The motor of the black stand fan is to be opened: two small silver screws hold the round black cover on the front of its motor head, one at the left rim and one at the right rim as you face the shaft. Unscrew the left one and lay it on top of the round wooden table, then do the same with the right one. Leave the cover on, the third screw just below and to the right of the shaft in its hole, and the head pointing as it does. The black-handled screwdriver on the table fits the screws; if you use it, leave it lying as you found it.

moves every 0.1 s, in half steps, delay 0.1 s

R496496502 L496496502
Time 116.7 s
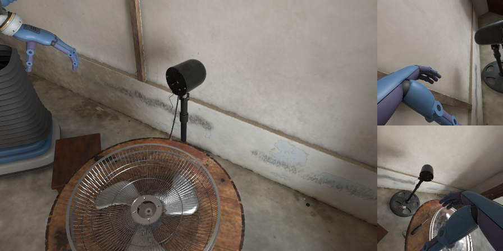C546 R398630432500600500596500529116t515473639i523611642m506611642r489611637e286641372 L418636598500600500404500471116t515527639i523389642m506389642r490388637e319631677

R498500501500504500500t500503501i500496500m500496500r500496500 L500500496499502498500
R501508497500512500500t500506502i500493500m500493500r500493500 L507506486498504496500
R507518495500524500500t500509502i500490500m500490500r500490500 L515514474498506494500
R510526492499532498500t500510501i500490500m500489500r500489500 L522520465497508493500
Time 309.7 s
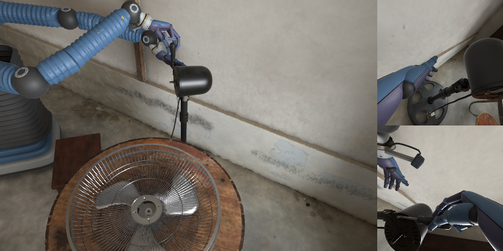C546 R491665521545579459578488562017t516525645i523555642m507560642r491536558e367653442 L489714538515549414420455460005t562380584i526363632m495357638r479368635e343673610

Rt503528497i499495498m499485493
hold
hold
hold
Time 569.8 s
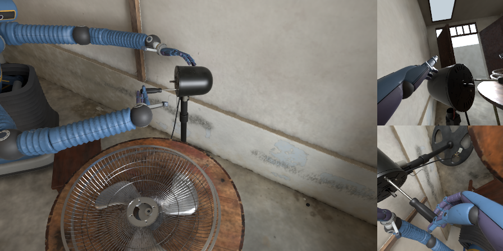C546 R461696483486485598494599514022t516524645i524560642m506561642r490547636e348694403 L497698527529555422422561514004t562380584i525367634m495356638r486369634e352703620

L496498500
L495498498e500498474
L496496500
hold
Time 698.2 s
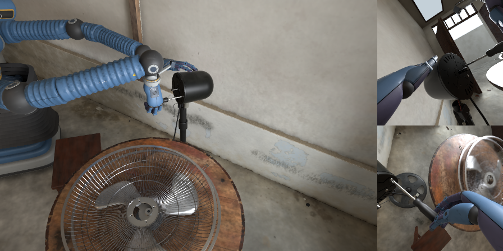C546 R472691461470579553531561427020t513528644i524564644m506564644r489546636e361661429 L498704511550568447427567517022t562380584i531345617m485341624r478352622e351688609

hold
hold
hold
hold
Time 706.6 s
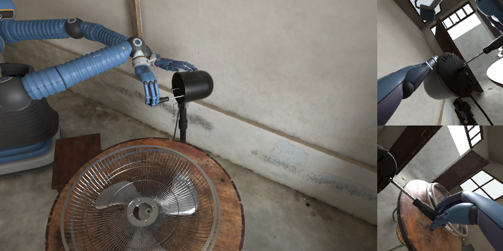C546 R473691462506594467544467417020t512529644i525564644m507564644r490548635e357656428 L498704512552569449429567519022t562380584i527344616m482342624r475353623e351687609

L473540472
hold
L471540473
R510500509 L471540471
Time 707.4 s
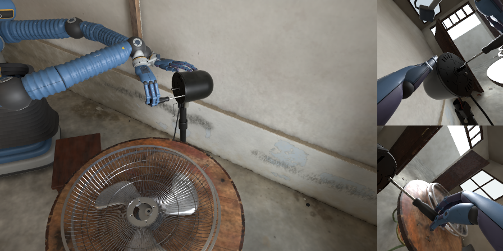C546 R473692462506594467545467417020t513529644i525564644m507564644r490548635e357656428 L497705512552569450429568520023t562380584i526343615m481342623r474353622e351687609

L470542469491500536500
hold
hold
R511500511 L470542469488502535500
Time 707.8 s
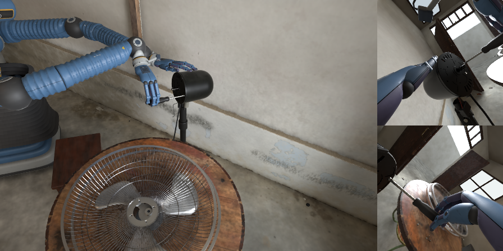C546 R473691462506594467545467417020t512529644i525564644m507564644r490548635e357656428 L497705512552570451429567520023t562380584i525343615m480342623r473353622e351686609

hold
hold
hold
hold
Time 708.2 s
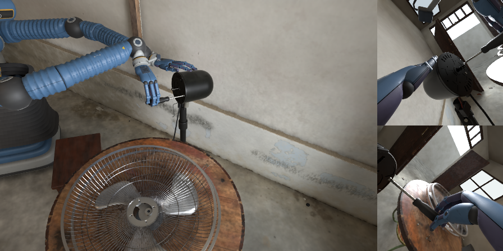C546 R473692462506594467545467417020t512529644i525564644m507564644r490548635e358656428 L497705512552569450429568521023t562380584i525342615m480342623r473353622e351686609

R510500513494498496500
R511500511489496494500
R510500513484496493500
R510502513484496492500
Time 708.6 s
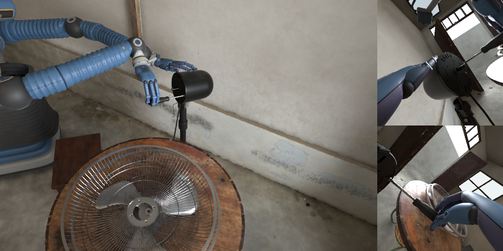C546 R473691462508593464544464418020t512529644i525564644m507564644r490548635e358656428 L497705512552569451429568521023t562380584i525342615m479342623r473353622e351686609

R510504513485496491500
R509502511486496493500
R511500511489496494500
hold
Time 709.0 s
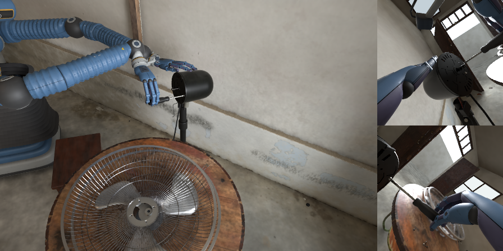C546 R473692462511589455543455422020t512529644i525564644m507565645r490548635e358656429 L497705512552569451429568521023t561380584i525342615m479342623r473353622e351686609

hold
hold
hold
R509502511494498496500
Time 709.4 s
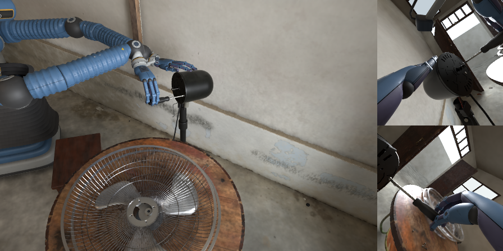C546 R473692462512588454543453423020t512529644i525564644m507565645r490548635e358656429 L497705512552569451429568521023t561380584i525342615m479342623r473353622e351686609

R509502511489496494500
R509502511486496493500e512514508
R509498511484496493500e515518509
R509502511484496493500
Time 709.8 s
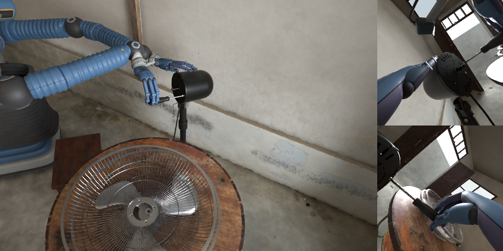C546 R473691462514585450543449425020t512529644i525564644m507565645r490548635e358656429 L497705512552569451429568521023t562380584i525342615m479342623r473353622e351686609

R509502511486496493500
R511502511491496493500
hold
R510504509
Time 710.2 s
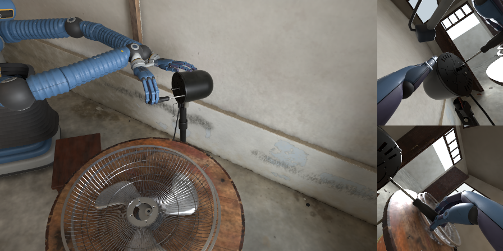C546 R473691462518580443541442430020t513529644i525563644m507564644r490548635e359658429 L497705512552569451429568521023t561380584i525342615m479342623r473353622e351686609

hold
hold
hold
R511500511495498498500
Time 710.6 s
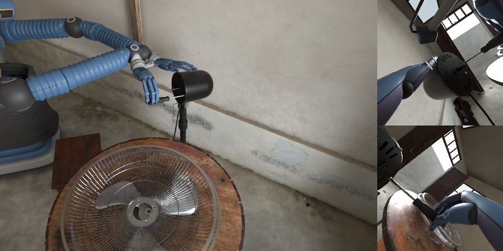C546 R473692462518580443541441431020t513529644i525563644m507564644r490548635e359658429 L497705512552569451429568521023t561380584i525342615m479342623r473353622e351686609

R510502513490498496500
R509502511488496496500
R511500511488496496500
R511504511489496494500
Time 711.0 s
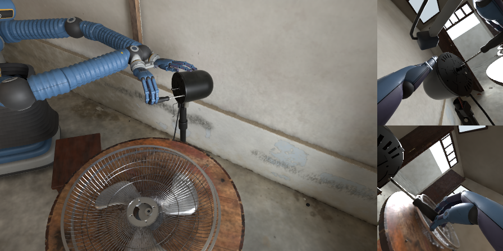C546 R473692462520576438540436434020t513529644i525563644m507564644r490548635e359658429 L497705512552569451429568521023t561380584i525342615m479342623r473353622e351686609

R509506511489496494500e513512512
Re513512512
hold
R511500511498498501500
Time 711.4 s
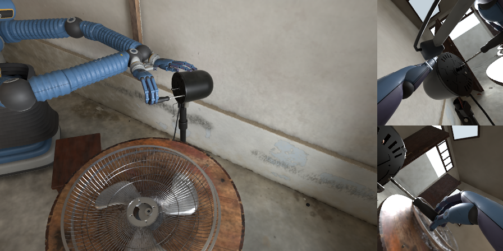C546 R473692462523571434538430439020t513529644i525563644m507564644r490548635e360659429 L497705512552569451429568521023t561380584i525342615m479342623r473353622e351686609

hold
hold
hold
R511500506513498505500
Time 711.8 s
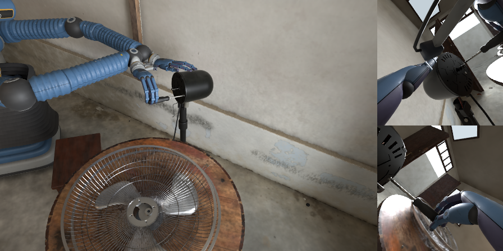C546 R473692462523571433538430439020t513529644i525563644m507564644r490548635e360659430 L497705512552569451429568521023t561380584i525342615m479342623r473353622e351686609

R513498505526500511500
R513496505532502515500
R513496505529500514500
R510498504521498509500 L473540470
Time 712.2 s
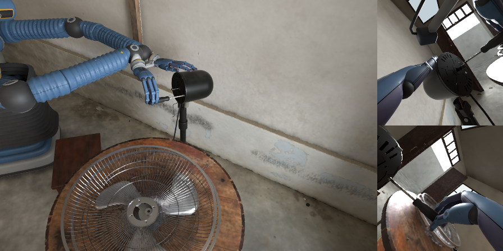C546 R473692462517581444541443429020t513529644i525563644m507564644r490548635e359660428 L497705512552569451429568521023t561380584i525342615m479342623r473353622e351686609

hold
R508500508 L475538471487500536500
R505500507 L476536473487500536500
L477534475
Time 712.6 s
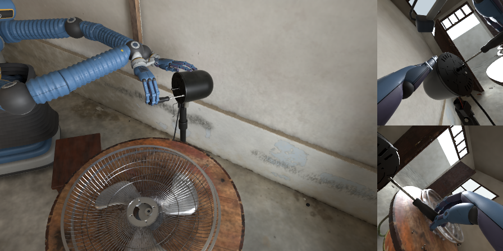C546 R473692462514587452543451424020t513529644i525563644m507564644r490548635e359661427 L498705512553569450430568521023t562380584i525343615m479342623r473353622e351687609

R504500505 L477534477488500535500
R502498506e504494509 L476532479
R502500506 L477532481488500533500
R502500504 L480530482
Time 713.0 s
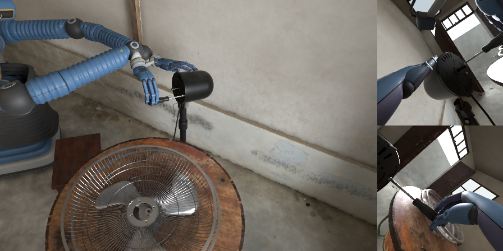C546 R472692462514587452543451424020t513529644i525563644m507564644r490548635e358660427 L498705512553569450430568520022t562380584i527343616m481343624r474354623e351688609

R501500502 L480530482
hold
Rr498499500
Rr498498501
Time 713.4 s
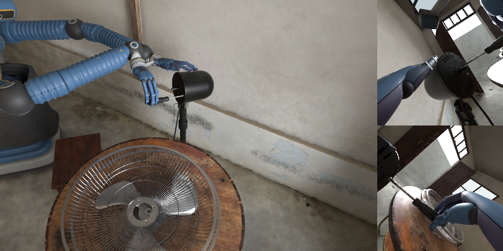C546 R472692462515587452543451425020t513529644i525563644m507564644r491547635e358660426 L498704512552568449429568518021t562380584i529345618m483344625r476355624e351688609

L479534485
Rr500498501
R502500504r501498500
Rr502499499
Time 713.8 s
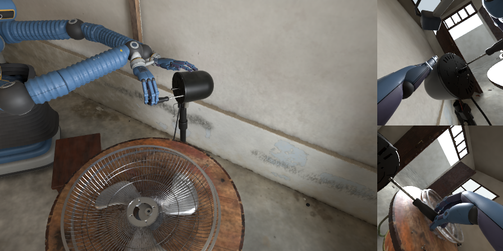C546 R472692462514586452543451425020t513529644i525563644m507564644r489546636e358660426 L498704511551568447428567517021t562380584i530346618m484343625r477355624e351689609

L481536484497502525500
Rr500501499
R502502504500500500500r499502498
Rr499503499
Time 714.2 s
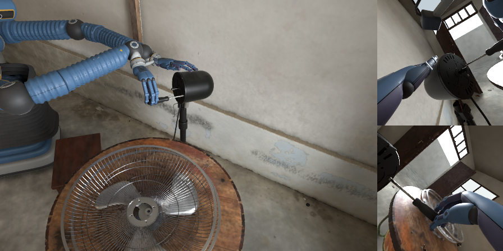C546 R472691462514586452543451425020t513529644i525563644m507564644r490546636e358660426 L498704511550568447428567517021t562380584i530346618m484343625r477354624e351689609

R499500503r499503499
R496498502r500502500 L481534486
R493498499r500500501 L481532486
R490498496
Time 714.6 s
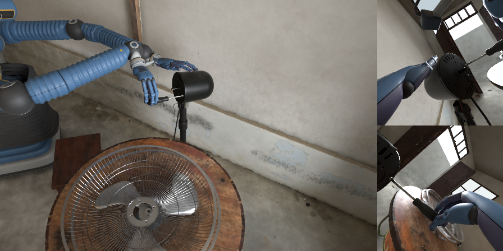C546 R472692462514587452543451424020t513529644i525563644m507564644r489549634e358660426 L498704511550568447428567517021t562380584i530346618m484343625r477354624e351689609

R488494498502502504500 L482530488498502522500
R493488503509506511500
R498482501526508522500 L483530490
R502486490551508529500e510508509
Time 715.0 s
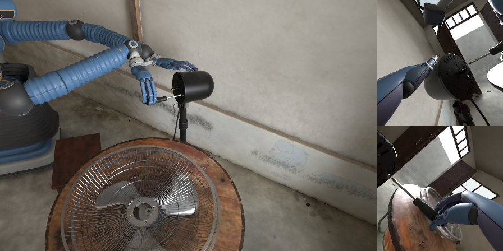C546 R470691462510588454544455422020t514529644i525563644m507564644r489548635e358660426 L498703511550568446427566516020t562380584i531347619m485343625r478354624e351690609

R506494482572508533500e509520501
R507498480584510537500e514530503
R509506481591510538500e521538509 L483532490
R509512481595508537500e521546509 L483532490
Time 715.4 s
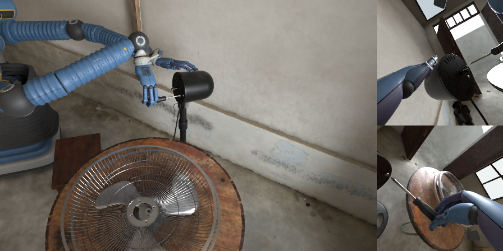C546 R469690461486599500543506410020t514529644i525563644m507564644r489548635e359663426 L498703511549568445426566515020t562380584i531347619m485343626r478355624e351689609

R507520486594510533500e525556509
R503520492588512529500e525558507
R503518497575510525500
R502516499558508519500
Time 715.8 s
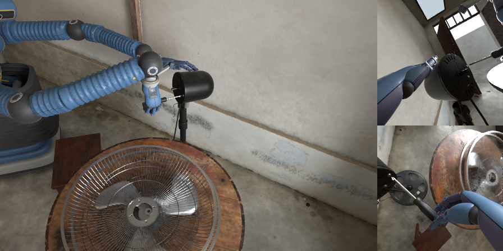C546 R470692462467571562527570434020t514529644i525563644m507564644r489548635e363672427 L498703511549568445426566515020t562380584i532347620m485343626r478355624e351689609

R502510504540506514500 L483532490
R502504504525504509500
R502502504513502505500
hold
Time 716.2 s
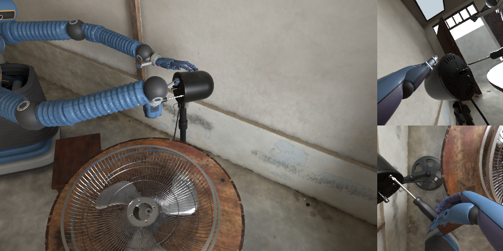C546 R470693463464543583516590460020t514529644i525563644m507564644r489548635e365680427 L498703511549568445427566516020t562380584i531347619m485344626r478355624e351690609

hold
hold
R498498501
hold
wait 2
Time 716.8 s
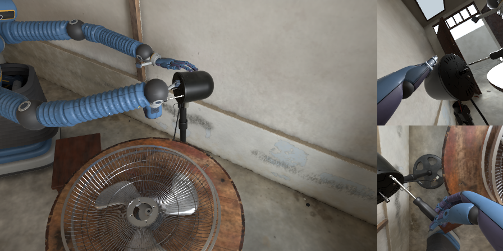C546 R470693463464541584515591462020t514529644i525563644m507564644r489548635e365680427 L498703511549568445426566515020t562380584i531347619m485343626r478355624e351690609

R500500504
R499502507
R499502507
R502500504
R504498505
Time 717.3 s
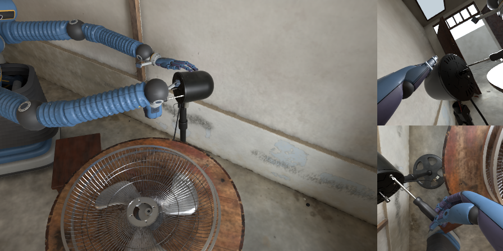C546 R470693464464541584515591462020t514529644i525563644m507564644r489548635e365681427 L498703511549568445426566515020t562380584i532347619m485343626r478355624e351690609

R504498505
hold
hold
hold
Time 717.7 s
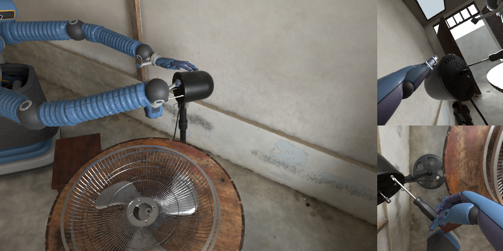C546 R471693464464541584515591462020t513529644i525563644m507564644r489548635e366680428 L498703511549568445426566515020t562380584i531347620m485343626r478354624e351690609

L483532490
hold
hold
Rr501497500 L482534488
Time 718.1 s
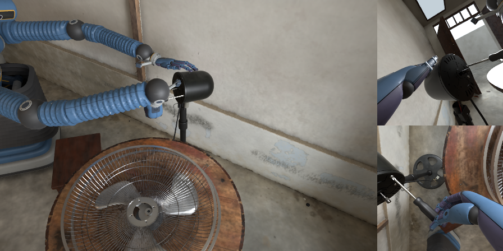C546 R471693464464541584515591462020t513529644i525563644m506564644r489548635e366680428 L498703511549568445426566515020t562380584i531347620m485343626r478355624e351690609

R503498503r502496500
R504500505r502494499 L481536486504502520500
R505500507r501494498 L479536485
R507500506r500494497 L480536482
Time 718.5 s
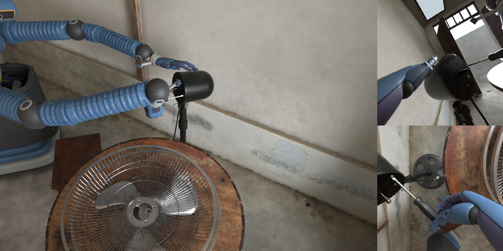C546 R471693464464541584514591462020t513529644i525563644m506564644r490547636e366680429 L498703511549568446426566515020t562380584i531347619m485343626r478355624e351689609

Rr500494496 L480538482
hold
L479534481498502527500
Le500524474
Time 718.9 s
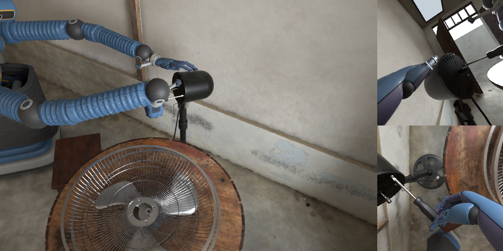C546 R471693464464541584514591462020t513528644i524563644m506563644r490546636e367680429 L498704512551568447428567517020t562380584i530346618m484344625r477355624e351689609

hold
hold
hold
L476534479
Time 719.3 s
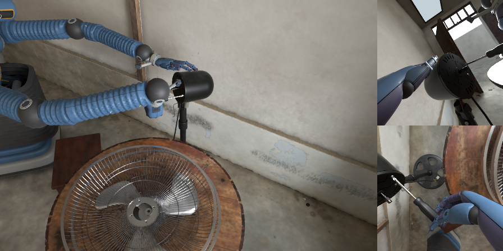C546 R471693464464541584514591462020t513528644i524563644m506563644r490546635e367680429 L498704512551568448428567518020t562380584i529346618m483344626r476355624e351688609

hold
hold
R505500507494500496500
R506496504487498495500
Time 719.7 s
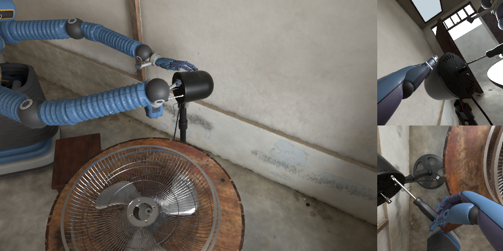C546 R471693464464541584514591462020t513528644i524563644m506563644r490546635e367680429 L498704512551568448428567518020t562380584i529346618m483344626r476355624e351688609

R507494506484498493500
R505492507482498494500
R506494504482496494500
R506496504484496493500
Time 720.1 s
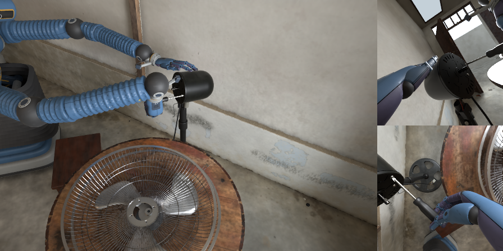C546 R472693464465551579518586453020t513528644i524563644m506563644r490546635e366678429 L498704512551568448428567518020t562380584i529346618m483344626r476355624e351688609

hold
R505500507497500497500
hold
hold
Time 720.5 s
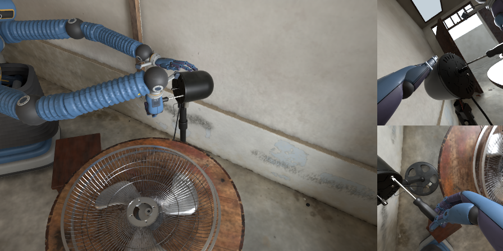C546 R472693463465557574521582447020t513528644i524563644m506563644r490546635e366676429 L498704512551568448428567518020t562380584i529346618m483344626r476355624e351688609

hold
R506498504492498497500
R508494503485496495500
R507492506482496494500
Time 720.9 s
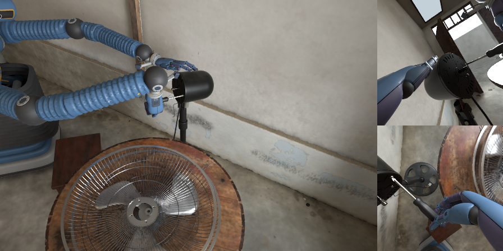C546 R472693463465559573522581445020t513528644i524563643m506563644r490546635e366676429 L498704512551569448428567518020t562380584i529346618m483344626r476355624e351688609

R506496508484498493500
R506496508484498493500
R505496507484498493500e505488511
R505496507490498496500e505490513
